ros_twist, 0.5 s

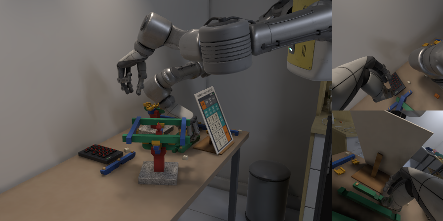R 485 -83 830, -10 -19 -98, -88 47 0, 15, tips 16 35 135, 25 67 136, 7 66 135, -11 44 72. L 675 30 1043, -1 0 -100, -82 57 0, 25, tips 15 -30 134, 26 -71 136, 7 -72 136, -11 -43 71. Base. Camera 540 1076 1288, 2 -96 -29, -100 -2 0

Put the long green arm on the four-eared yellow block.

right_twist: {linear: {x: -0.001, y: 0.001, z: -0.026}, angular: {x: 0.00, y: 0.00, z: 0.00}}
right_gripper: {position: 0.015}
right_thumb: {thumb_x: 0.000, thumb_y: 0.000, thumb_z: 0.000}
right_index: {index_x: 0.000, index_y: 0.000, index_z: 0.000}
right_middle: {middle_x: 0.000, middle_y: 0.000, middle_z: 0.000}
right_ring: {ring_x: 0.000, ring_y: 0.000, ring_z: 0.000}
left_twist: {linear: {x: 0.000, y: 0.000, z: 0.000}, angular: {x: 0.00, y: 0.00, z: 0.00}}
left_gripper: {position: 0.025}
left_thumb: {thumb_x: 0.000, thumb_y: 0.000, thumb_z: 0.000}
left_index: {index_x: 0.000, index_y: 0.000, index_z: 0.000}
left_middle: {middle_x: 0.000, middle_y: 0.000, middle_z: 0.000}
left_ring: {ring_x: 0.000, ring_y: 0.000, ring_z: 0.000}
cmd_vel: {linear: {x: 0.000, y: 0.000}, angular: {z: 0.000}}
